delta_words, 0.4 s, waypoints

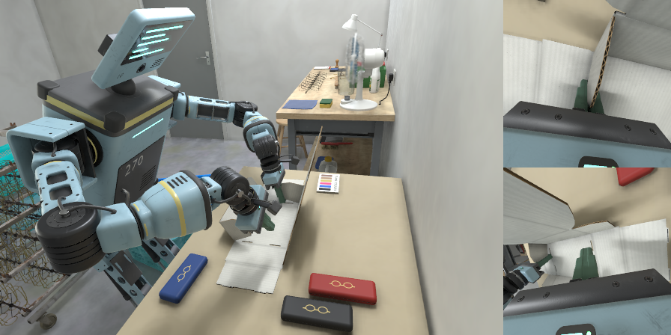R 5 516 673, 40 84 36, -25 48 -84, 0. L 61 616 955, 24 97 -8, -29 0 -96, 2. Base. Camera 1452, -4 45 89, 100 8 0

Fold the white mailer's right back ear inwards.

R left 12 down 47 near 54 tipaway 15 ccw 6 tipleft 5 L down 14 away 3 tipaway 1 close 2 B500500500
